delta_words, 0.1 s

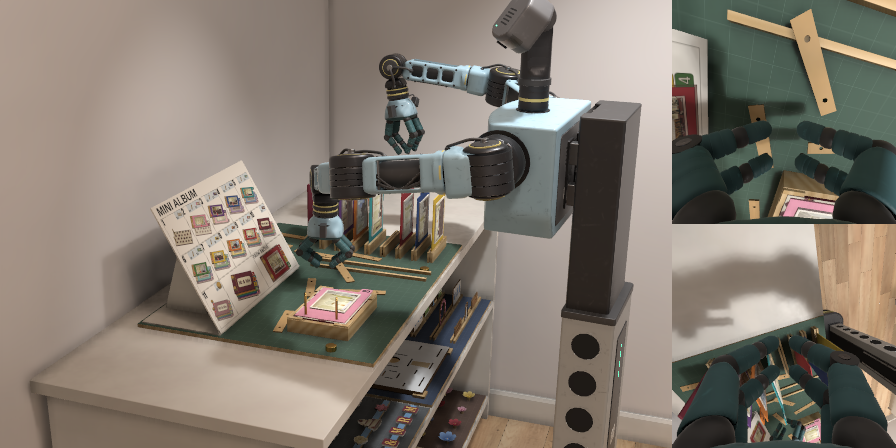R 189 601 2448, 17 98 -12, 80 -20 -56, 9, tips 19 -12 131, 19 13 131, -19 13 131, -19 -13 131. L -27 800 2062, 0 100 0, 99 0 -13, 21, tips 19 19 109, 19 -18 109, -19 -18 109, -19 18 109. Base. Camera 1669, 0 32 95, 100 0 0

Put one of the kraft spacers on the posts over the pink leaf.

R right 2 up 2 near 1 tipaway 0 close 1t500500500i500499500m500499500r500500500 L right 1 up 1 near 1 tipaway 0 close 1t500500500i500500500m500500500r500500500 B520495540
